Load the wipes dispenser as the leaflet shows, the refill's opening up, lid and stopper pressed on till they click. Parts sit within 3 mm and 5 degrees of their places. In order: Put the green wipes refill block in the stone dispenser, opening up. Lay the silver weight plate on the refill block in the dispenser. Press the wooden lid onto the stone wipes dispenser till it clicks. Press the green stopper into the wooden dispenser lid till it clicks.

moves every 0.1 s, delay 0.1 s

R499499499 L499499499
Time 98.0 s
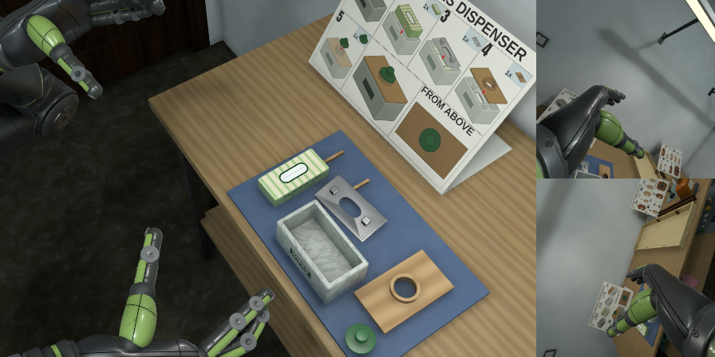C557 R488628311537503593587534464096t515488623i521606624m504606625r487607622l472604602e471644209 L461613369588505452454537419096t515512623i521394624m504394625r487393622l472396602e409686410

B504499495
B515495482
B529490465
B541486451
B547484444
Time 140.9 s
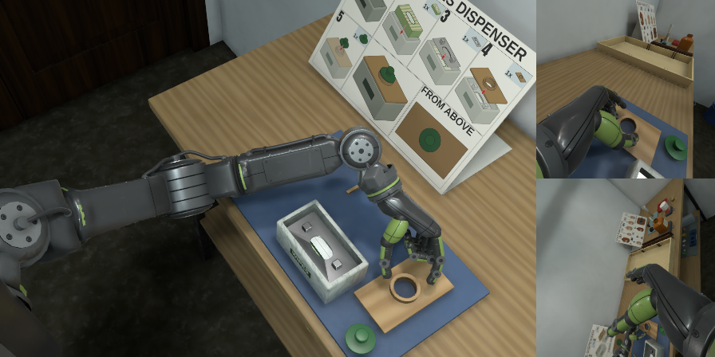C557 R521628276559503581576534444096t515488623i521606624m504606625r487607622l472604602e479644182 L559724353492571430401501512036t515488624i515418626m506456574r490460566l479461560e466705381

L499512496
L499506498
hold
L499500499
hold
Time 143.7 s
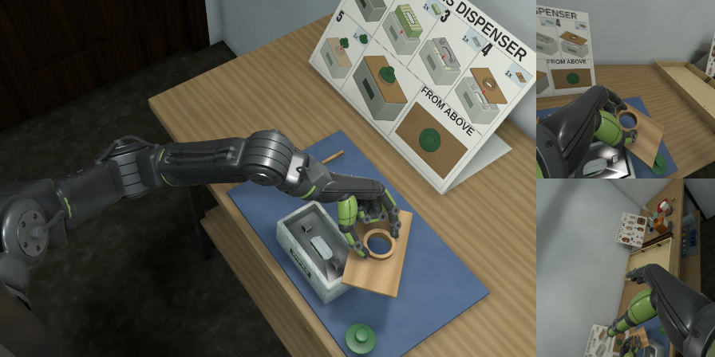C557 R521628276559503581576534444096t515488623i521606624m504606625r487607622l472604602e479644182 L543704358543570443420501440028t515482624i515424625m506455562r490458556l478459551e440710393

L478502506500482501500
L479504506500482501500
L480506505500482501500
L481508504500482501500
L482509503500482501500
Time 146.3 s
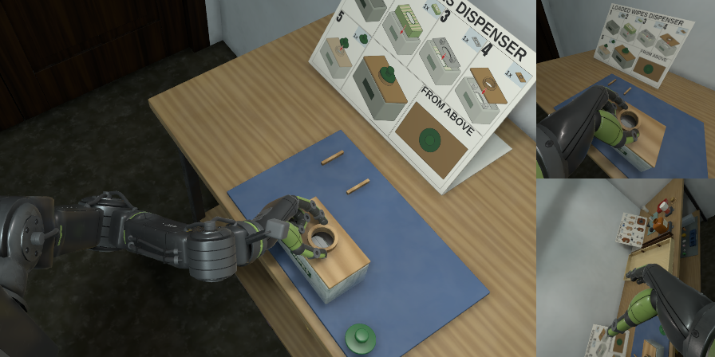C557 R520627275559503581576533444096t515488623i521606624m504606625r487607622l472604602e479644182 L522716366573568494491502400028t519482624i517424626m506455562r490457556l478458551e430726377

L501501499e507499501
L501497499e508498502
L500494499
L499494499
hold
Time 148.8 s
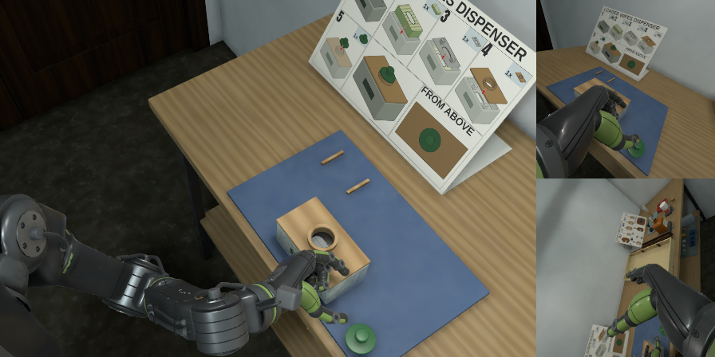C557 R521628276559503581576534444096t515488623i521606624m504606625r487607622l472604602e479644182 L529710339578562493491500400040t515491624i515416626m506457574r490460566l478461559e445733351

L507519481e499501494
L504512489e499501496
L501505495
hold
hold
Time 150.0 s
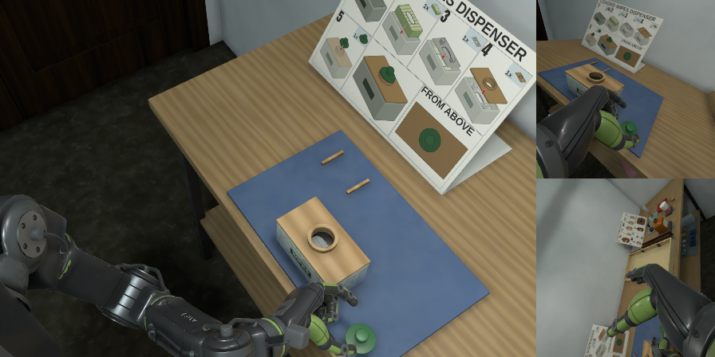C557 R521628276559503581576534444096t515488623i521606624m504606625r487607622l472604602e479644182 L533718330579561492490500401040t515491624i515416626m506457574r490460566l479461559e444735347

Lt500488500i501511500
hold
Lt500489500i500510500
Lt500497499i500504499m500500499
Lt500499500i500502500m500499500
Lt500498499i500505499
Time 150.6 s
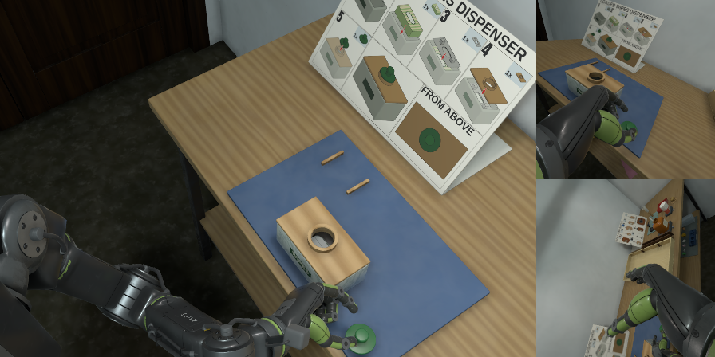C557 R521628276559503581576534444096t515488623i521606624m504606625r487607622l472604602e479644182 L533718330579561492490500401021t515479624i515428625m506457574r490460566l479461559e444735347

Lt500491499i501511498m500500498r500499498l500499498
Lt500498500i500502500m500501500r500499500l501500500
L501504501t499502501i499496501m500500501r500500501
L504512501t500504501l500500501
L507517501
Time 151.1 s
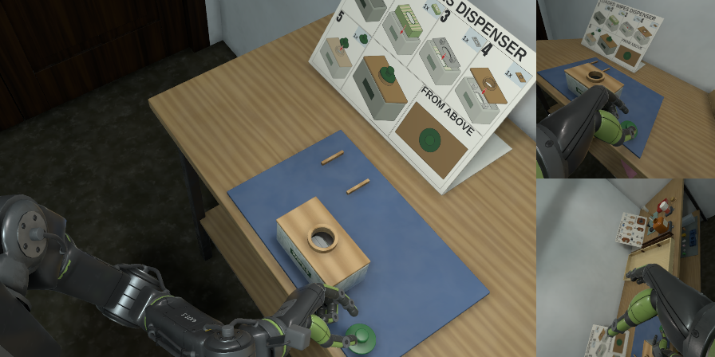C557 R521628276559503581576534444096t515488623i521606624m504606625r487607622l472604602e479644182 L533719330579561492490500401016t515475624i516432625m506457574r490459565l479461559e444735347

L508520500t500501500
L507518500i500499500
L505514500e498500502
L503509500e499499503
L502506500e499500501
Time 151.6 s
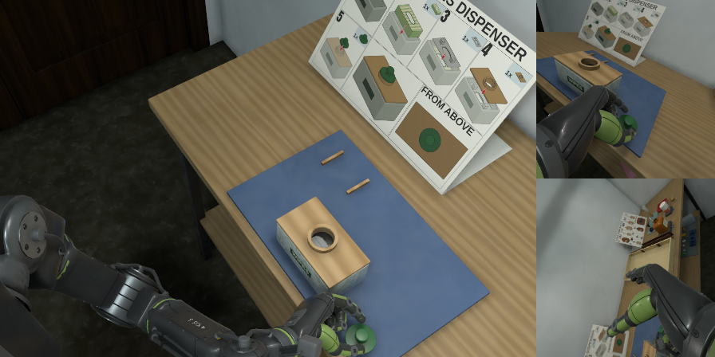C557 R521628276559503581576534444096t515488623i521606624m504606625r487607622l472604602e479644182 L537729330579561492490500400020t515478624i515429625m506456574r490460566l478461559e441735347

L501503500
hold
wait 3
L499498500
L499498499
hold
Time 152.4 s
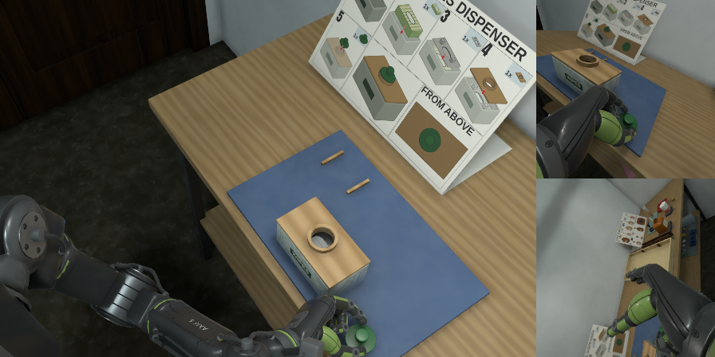C557 R521628276559503581576534444096t515488623i521606624m504606625r487607622l472604602e479644182 L538731330579561492490500401020t515478624i515429625m506456574r490460566l478461559e441735348

hold
hold
Lt500488500i500512500
L499499501
Lt500488500i501512500
Lt501498499i501504498
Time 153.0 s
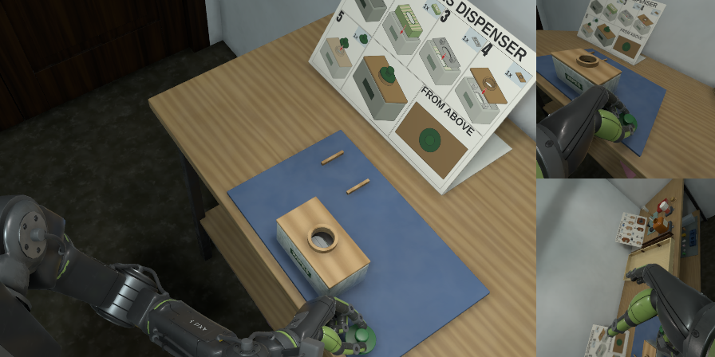C557 R521628276559503581576534444096t515488623i521606624m504606625r487607622l472604602e479644182 L538730330579561492490500401009t515470625i515436626m506456574r490460566l478461559e441735347

Lt501492497i502509496m500500497r500500497l501500498
L499500500t501487495i502514495
L499495500t501486495i502512496m500500497r500500497l501500497
L499488500t501486496i502513496m500500497r500500497
L499477501m500500497r500500497l500500498
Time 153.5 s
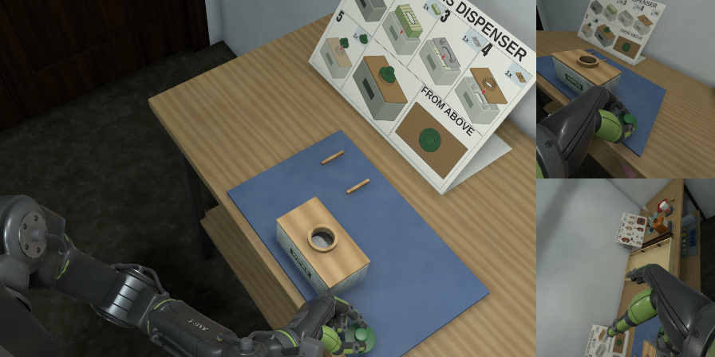C557 R521628276559503581576534444096t515488623i521606624m504606625r487607622l472604602e479644182 L538729330579561492490500401007t515469624i516438625m506456571r490460563l479461557e441735347

L498467502499502500500m500500497r500500497l500500498e514495502
L497461506499506500500e514493511
L495460513500511499500m500500497r500499497l500499498e510492520
L492462523500514500500e503492530
L488465532500516500500m500500497l500499498e496490539
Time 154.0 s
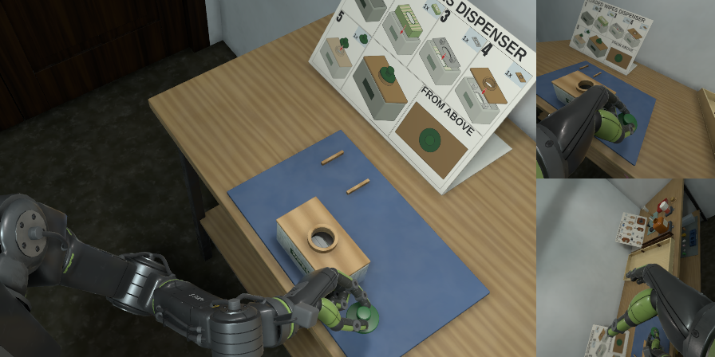C557 R521628276559503581576534444096t515488623i521606624m504606625r487607622l472604602e479644182 L537713333578561485481500402007t515469624i516438625m506456567r491460559l479460554e447732351

L485469539500518500500m500500497r499499498l500499498e486488546
L483474543500518500500e476486550
L483481544500518499500e466485548
L483491543500518499500m500499499r500498499l500499499
L485502538499518500500
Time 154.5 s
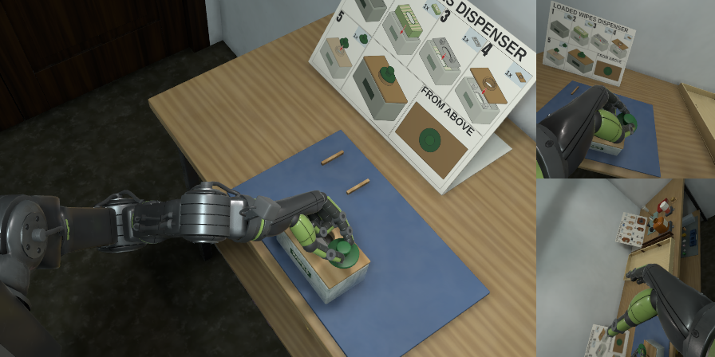C557 R521628276559503581576534444096t515488623i521606624m504606625r487607622l472604602e479644182 L528698355568561459448501415007t515469624i516438625m506456563r490458556l478459551e437726375

L488513531499516500500
L492520522500513499500
L495521513500508499500
L497515506500504499500
L499507502
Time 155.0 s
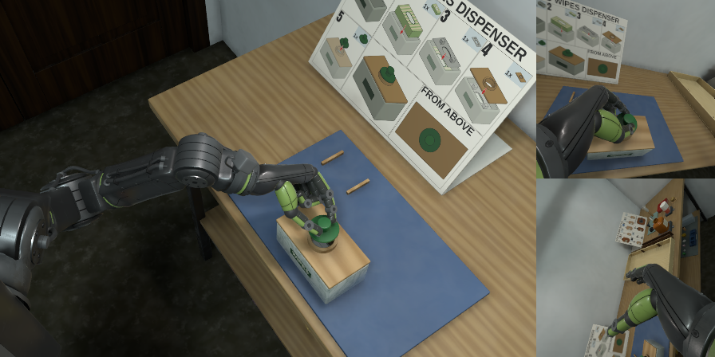C557 R520628276559503581576533444096t515488623i521606624m504606625r487607622l472604602e479644182 L523706367557561444430501429008t515469624i516438625m507455563r490457556l478458551e416722384

hold
hold
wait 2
L499499498
L499499497
hold
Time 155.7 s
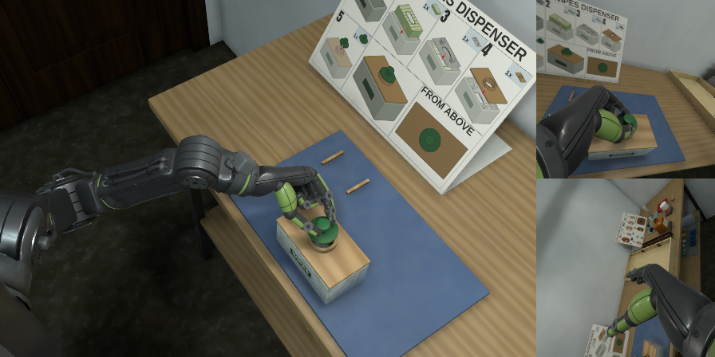C557 R520628276559503581576534444096t515488623i521606624m504606625r487607622l472604602e479644182 L523708367557560444429501430008t515469624i516438625m507455563r490457556l478458551e414722383

hold
hold
L500502498500501501500
L501505498
L501508498
L500511498
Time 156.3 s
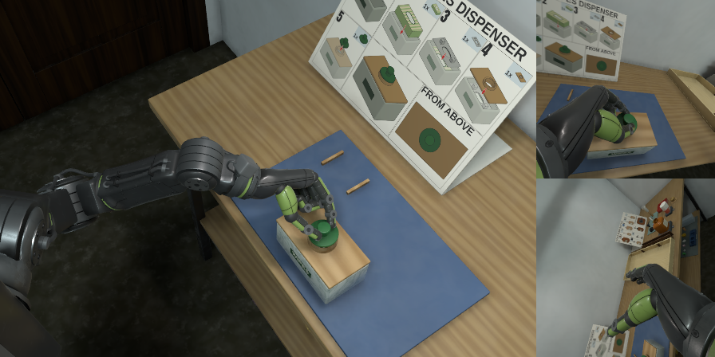C557 R520628276559503581576534444096t515488623i521606624m504606625r487607622l472604602e479644182 L523710367556561443428500430008t515469624i516438625m507455563r490457556l478458551e414722383

L499513499501500501500
L499513499
L499516499
L500516499
L500516498
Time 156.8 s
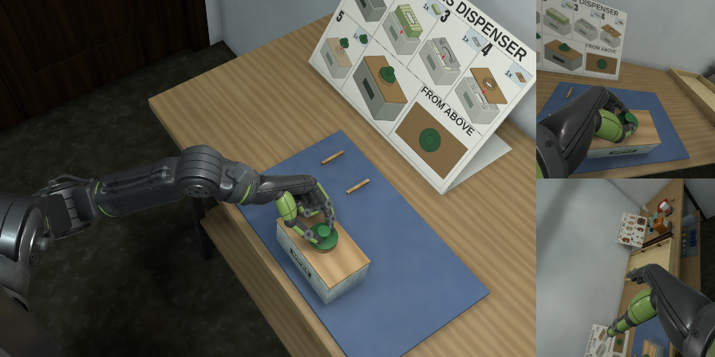C557 R520627276559503581576533444096t515488623i521606624m504606625r487607622l472604602e479644182 L523713367557560444428503430007t519469624i517438625m506455563r490457556l478458551e412724381

L500515498
L501511498
L501507498
L501502498
L500497499
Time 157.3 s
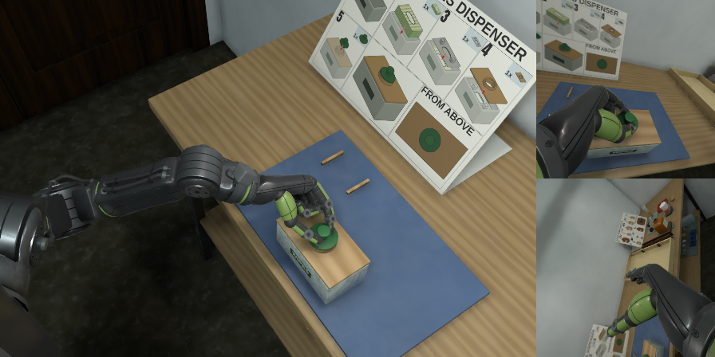C557 R520628276559503581576533444096t515488623i521606624m504606625r487607622l472604602e479644182 L523713367556561444428502430007t518469624i517438625m506455563r490457556l478458551e412724381

L500495499
L500493499
Lt501489497i502512496
Lt502488497i502513496
Lt503486496i502514495
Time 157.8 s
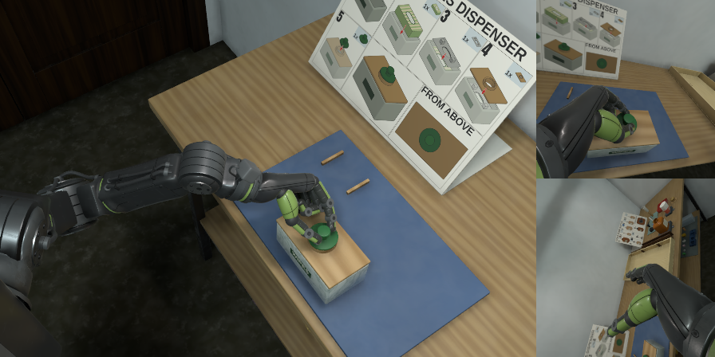C557 R521628276559503581576534444096t515488623i521606624m504606625r487607622l472604602e479644182 L523712366555562444428500430008t515469624i516438625m507455563r490457556l478458551e414723383

hold
Lt502489497i501511497
Lt501496499i501504499
Lt500501500i500499500
Lt500503500i500497500
Lt500505500i500495500
Lt501512500i500488500m500501505r500502504l500502503
Lt501509500m500501506r500501504l500501503
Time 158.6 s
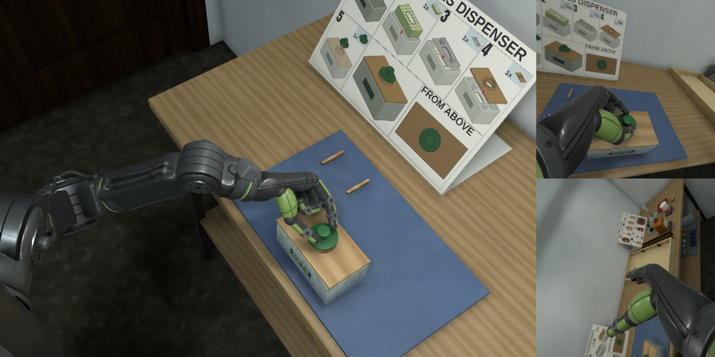C557 R520628276559503581576533444096t515488623i521606624m504606625r487607622l472604602e479644182 L523711367555562444428500430015t515474624i516434625m507455563r490457556l478458551e414723383

Lt500506500m500500506r500502507l501502505
Lm500500506r500501504l501501503
Lm500501505r500500503l501502503
L499497499i499500500m500501504r500500502l501501503
L499489499r500500502
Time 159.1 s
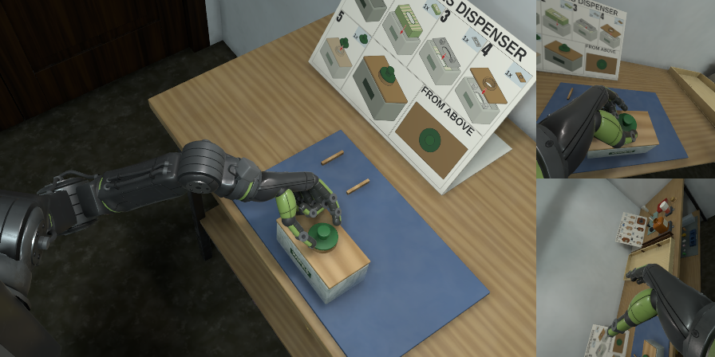C557 R520628276559503581576534444096t515488623i521606624m504606625r487607622l472604602e479644182 L523711367555562444428500430027t515482624i516425625m507456572r490459563l479461556e414723383

L499478499r500500502
L499467500r500500502l500500501
L500458500r500501501e521482521
L499453499e524477523
L499453499e524476522
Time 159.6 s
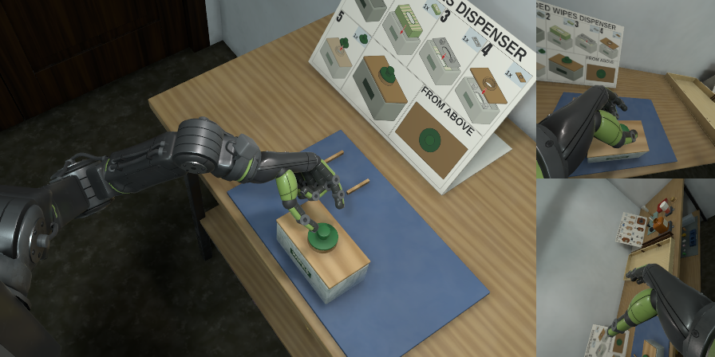C557 R520628276559503581576534444096t515488623i521606624m504606625r487607622l472604602e479644182 L523696367555562444428500430027t515482624i515424625m507457574r490460566l479461559e421718389

L499461499e520479518
L499472499e514484513
L499485499e507492506
Le502498502
hold
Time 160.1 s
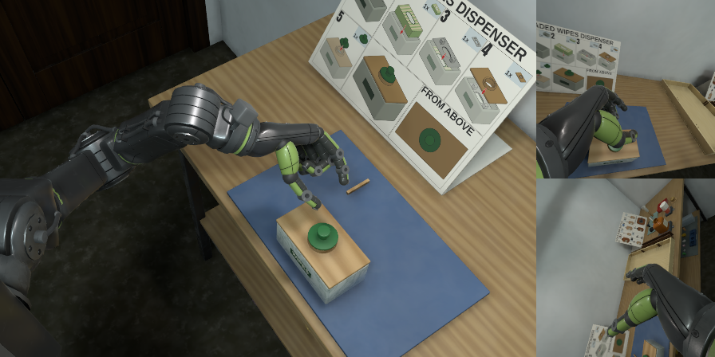C557 R521628276559503581576534444096t515488623i521606624m504606625r487607622l472604602e479644182 L523681367555562444428500430027t515482624i515424625m507457574r490460566l479461559e430708397

hold
hold
hold
hold
hold
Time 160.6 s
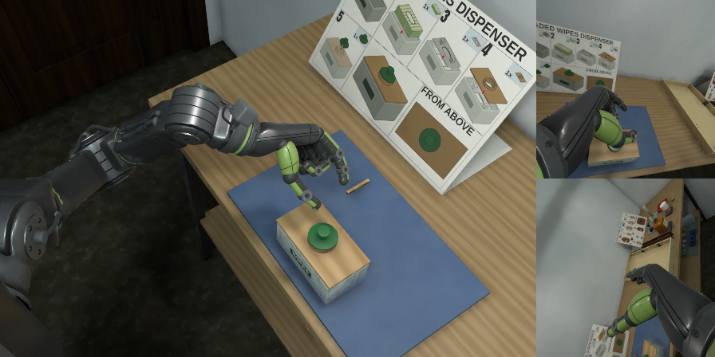C557 R521628276559503581576534444096t515488623i521606624m504606625r487607622l472604602e479644182 L523681367555562444428500430027t515482624i515424625m507457574r490460566l479461559e430708397

hold
hold
hold
hold
hold
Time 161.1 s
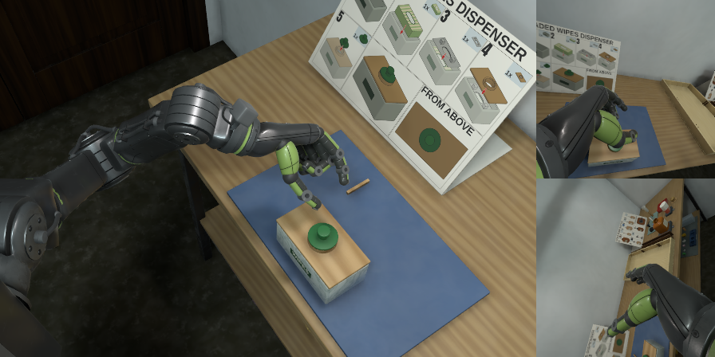C557 R521628276559503581576534444096t515488623i521606624m504606625r487607622l472604602e479644182 L523681367555562444428500430027t515482624i515424625m507457574r490460566l479461559e430708397

done
